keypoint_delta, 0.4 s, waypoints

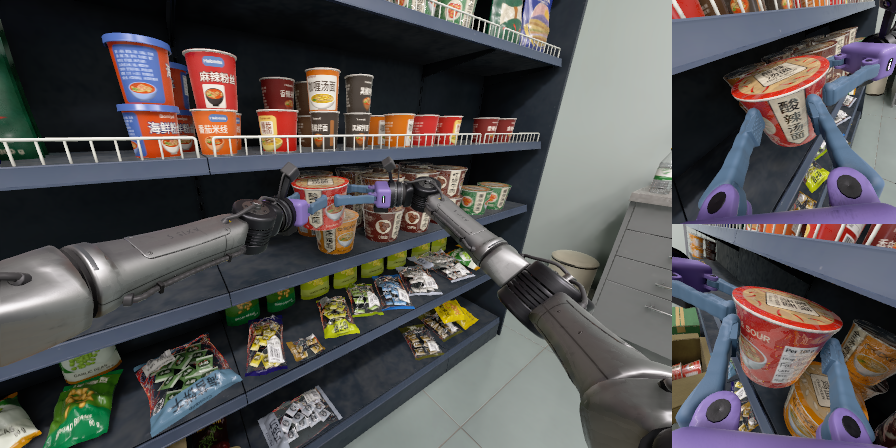R 12 152 655, -100 1 8, 8 -6 100, 100. L -64 154 590, 35 4 94, 94 0 -35, 54. Camera 357, 0 34 94, 100 0 0

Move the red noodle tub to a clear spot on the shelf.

R495498499501499498500499498 L498497502498501499507500497
